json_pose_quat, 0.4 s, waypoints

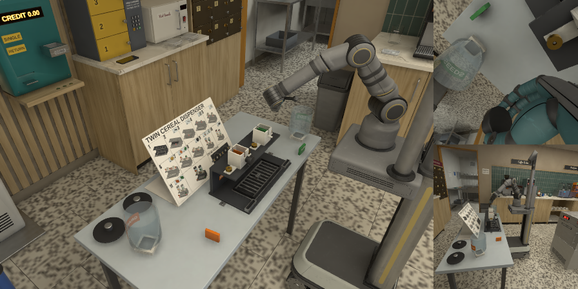R 461 40 282, 18 -98 3, 25 1 -97, 30, tips 13 18 105, 18 61 105, 3 60 105. Base. Camera -25 1184 887, 48 -66 -57, -81 -59 -1
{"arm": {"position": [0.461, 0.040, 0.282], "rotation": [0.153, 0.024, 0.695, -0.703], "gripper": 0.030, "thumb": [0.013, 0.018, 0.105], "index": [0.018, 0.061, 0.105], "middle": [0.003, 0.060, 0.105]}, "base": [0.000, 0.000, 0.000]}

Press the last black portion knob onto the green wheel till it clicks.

{"arm": {"position": [0.426, 0.086, 0.256], "rotation": [0.182, -0.230, 0.586, -0.756], "gripper": 0.016, "thumb": [0.015, 0.036, 0.100], "index": [0.018, 0.048, 0.102], "middle": [0.004, 0.054, 0.103]}}
